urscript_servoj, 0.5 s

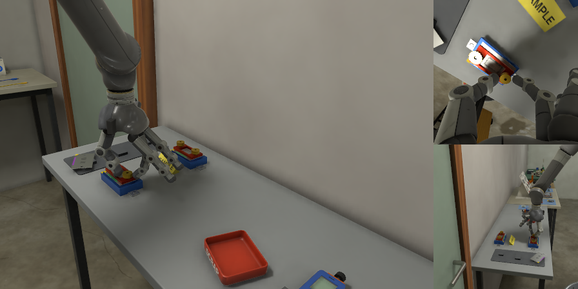R joints -44 42 -16 110 12 35 41, 495 260 58, 0 0 -100, 81 -59 0, 27, tips 0 -26 176, 30 124 157, 0 24 178, -30 123 159. Torso joints 868. Camera 375 -474 457, 41 82 -41, 90 -43 4
servoj([-0.7742, 0.7349, -0.2817, 1.9263, 0.2131, 0.6146, 0.7071])
rq_move(209)
set_thumb([0.000, -0.026, 0.176])
set_index([0.030, 0.124, 0.157])
set_middle([0.000, 0.024, 0.178])
set_ring([-0.030, 0.123, 0.159])
set_torso([0.868])

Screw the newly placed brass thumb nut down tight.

servoj([-0.7746, 0.7359, -0.2822, 1.9247, 0.2135, 0.6158, 0.7083])
rq_move(244)
set_thumb([0.000, -0.015, 0.173])
set_index([0.030, 0.121, 0.159])
set_middle([0.000, 0.007, 0.173])
set_ring([-0.030, 0.122, 0.160])
